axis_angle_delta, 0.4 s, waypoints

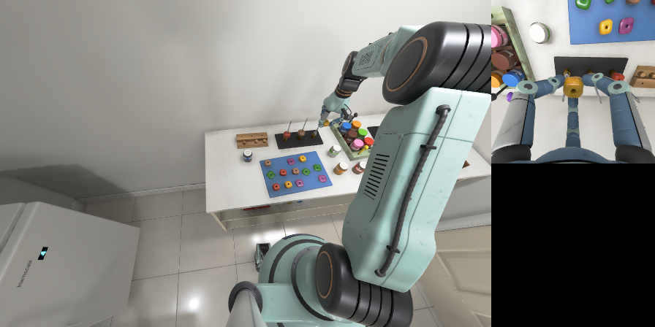R 562 -144 180, 0 0 -100, 36 93 0, 29, tips 0 -22 147, 21 12 146, -19 11 146. Base. Camera 35 211 731, 49 0 -87, 1 -100 0

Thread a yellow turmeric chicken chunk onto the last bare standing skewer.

position: 4.7 -1.2 2.5; rotation: 0.12 -0.44 -0.89 0.9; gripper: 1.4; thumb: 0.0 0.6 -0.2; index: -0.6 -0.5 -0.3; middle: 0.5 -0.4 -0.2
